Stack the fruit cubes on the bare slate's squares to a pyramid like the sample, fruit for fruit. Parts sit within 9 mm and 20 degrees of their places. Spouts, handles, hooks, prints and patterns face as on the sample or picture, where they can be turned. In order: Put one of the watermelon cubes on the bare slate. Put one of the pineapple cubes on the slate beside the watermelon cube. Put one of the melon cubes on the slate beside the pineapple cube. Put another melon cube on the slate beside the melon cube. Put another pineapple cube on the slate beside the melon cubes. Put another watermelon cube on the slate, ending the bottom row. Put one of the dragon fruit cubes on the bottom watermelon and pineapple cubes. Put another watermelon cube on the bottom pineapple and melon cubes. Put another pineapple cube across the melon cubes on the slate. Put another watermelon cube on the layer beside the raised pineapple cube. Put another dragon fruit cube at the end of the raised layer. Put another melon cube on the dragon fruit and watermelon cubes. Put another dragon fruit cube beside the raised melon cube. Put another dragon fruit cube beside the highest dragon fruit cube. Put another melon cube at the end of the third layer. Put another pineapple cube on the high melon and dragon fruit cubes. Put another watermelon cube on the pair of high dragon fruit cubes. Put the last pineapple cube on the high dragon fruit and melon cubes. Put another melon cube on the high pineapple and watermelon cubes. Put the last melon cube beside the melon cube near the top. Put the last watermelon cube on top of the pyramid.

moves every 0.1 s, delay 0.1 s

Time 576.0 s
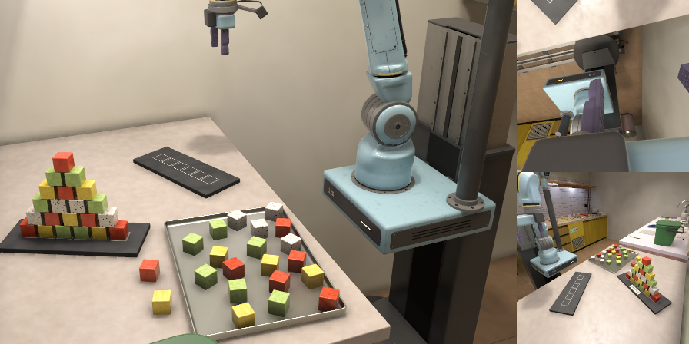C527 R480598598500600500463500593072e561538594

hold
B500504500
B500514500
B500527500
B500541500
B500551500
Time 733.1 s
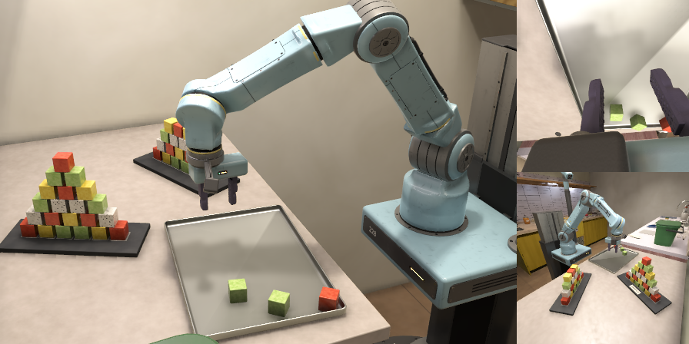C527 R477645490500600501592500539046e550560504

R514513449499507500500
R514514448500508500500
R514514450500508500500
R512512457500507500500
R510511466499507500500
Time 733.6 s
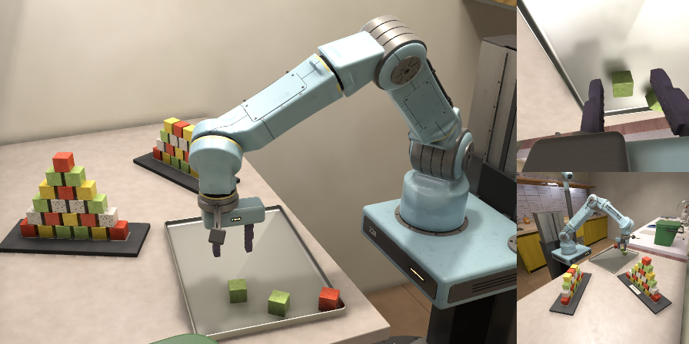C527 R484653463500600500597500525046e554567489

R506510477499506500500
R503508488500505500500
R501505496
hold
hold
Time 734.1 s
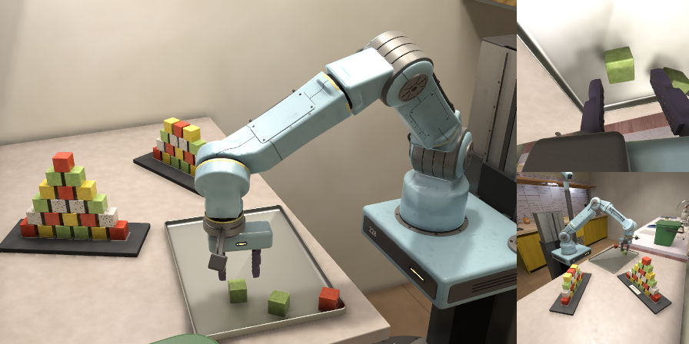C527 R487657454500600500599500516046e556572483

hold
R500506500
R500513499
R501518499
R502517500
R502512501
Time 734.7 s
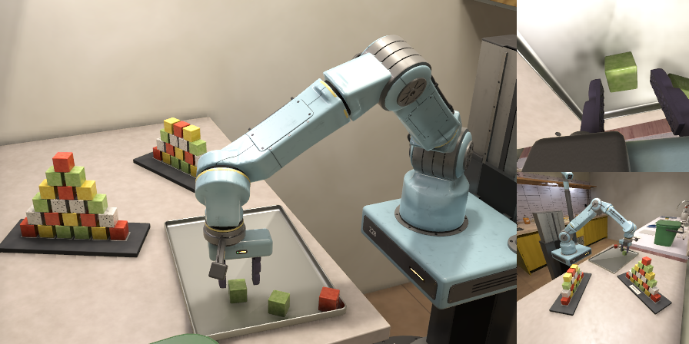C527 R487662454500600500599500517046e555574482

R502508501
hold
hold
hold
R500500500500500500483
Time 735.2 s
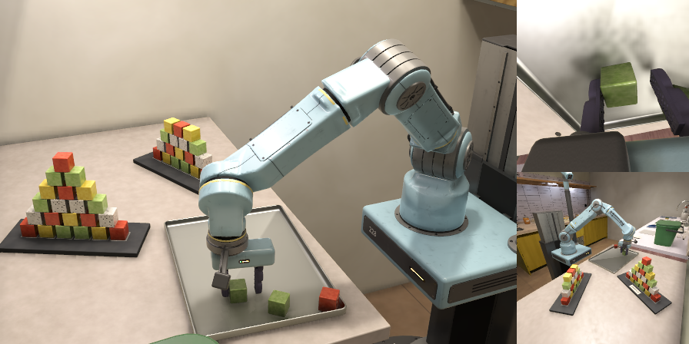C527 R488665455500600500599500517046e555575481

hold
hold
hold
hold
hold
R500495500
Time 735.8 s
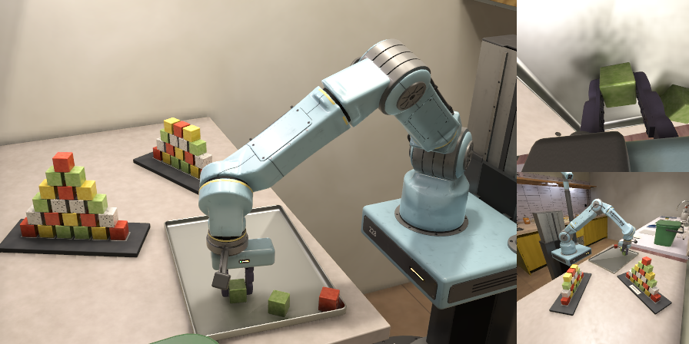C527 R488665454500600500599500517030e555575481

R499488502
R497480509500498500500
R494475519500497500500
R489474533500495500500
R486477544500493500500
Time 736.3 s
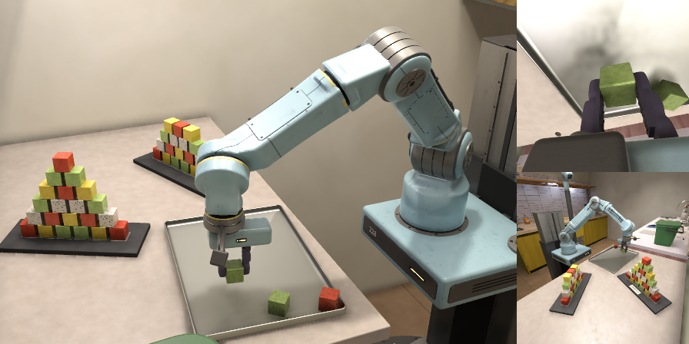C527 R486656460500600500598500520030e555571485

R484480550500493500500
R484482551500493500500
R484484551500493500500
R484485551500493500500
R484485551501493500500
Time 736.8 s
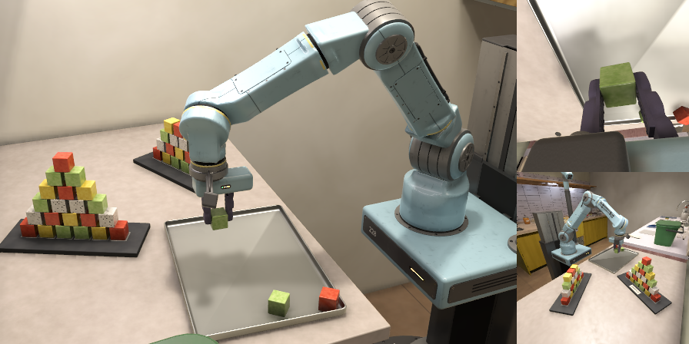C527 R478646487500600500594500533030e551562500

R483486551501493500500
R483486550500493500500
R484487551500493500500
R484487552500493500500
R483487552500493500500
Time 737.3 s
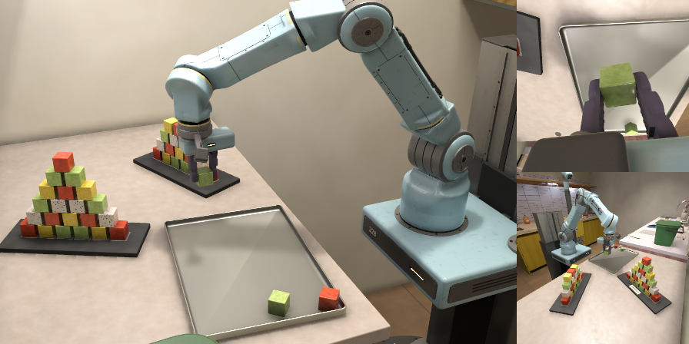C527 R469639515500600500589500546030e546558515

R483487551500493500500
R484487551501493500500
R484487551501493500500
R484488551500493500500
R483488552500493500500
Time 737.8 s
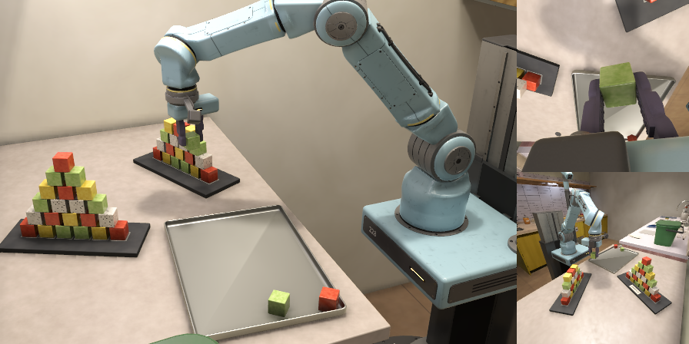C527 R460631543500600500582500557030e539559529

R483488551500493500500
R483488551500493500500
R484490550500493500500
R486492545501493500500
R489494536501493501500
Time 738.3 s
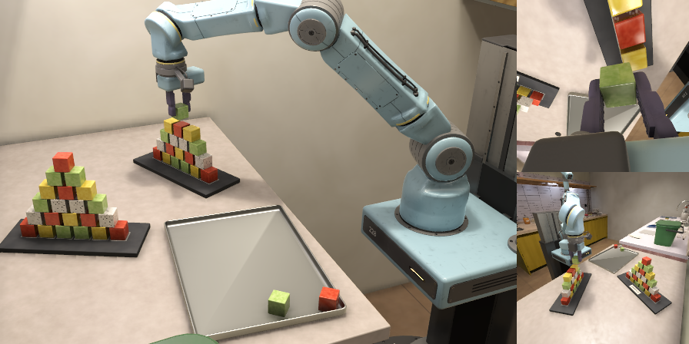C527 R451625571500600500574500568030e529565545

R492498523500494501500
R496502513500496500500
R498503505500498500500
hold
R500500500
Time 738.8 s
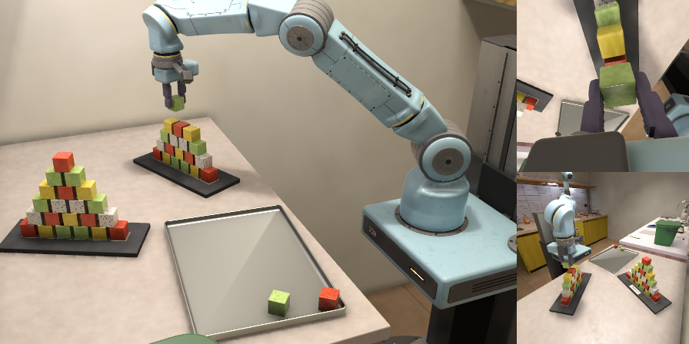C527 R448625580500600500568500573030e525570553

hold
R500501500
R500506500
R500512500500499500500
R500517500
R500517501
R500512500
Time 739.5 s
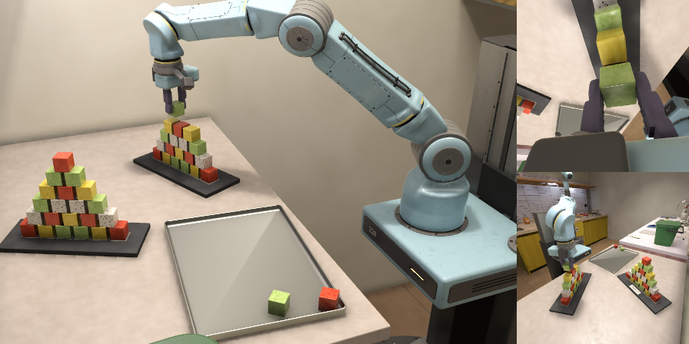C527 R448630580500600500567500574030e525571552

R499507500500500500517
R500503500
hold
R500500500
hold
